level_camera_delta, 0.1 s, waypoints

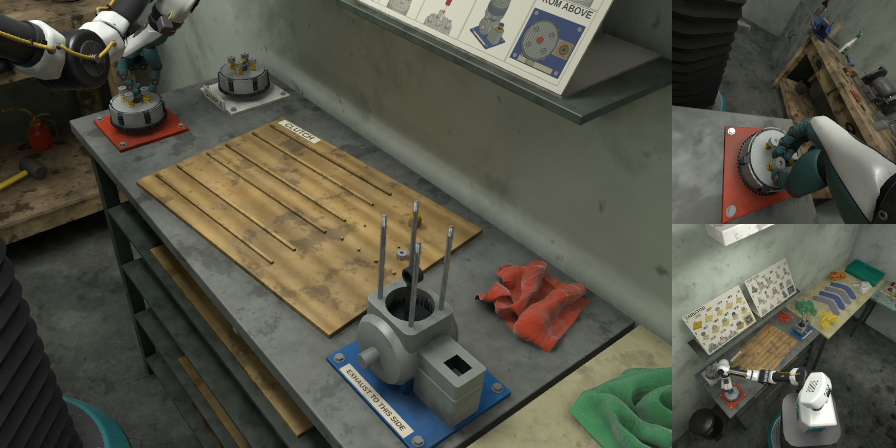R -409 658 1327, 0 100 0, -100 0 -2, 18, tips 15 30 124, 24 63 125, 6 64 125, -10 40 66, -21 39 60. Base. Camera 759, 0 61 79, 100 0 0

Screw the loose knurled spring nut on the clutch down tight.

R500500501500501500493t500504500i500497501m500495500r500500500l501500498 B500499500
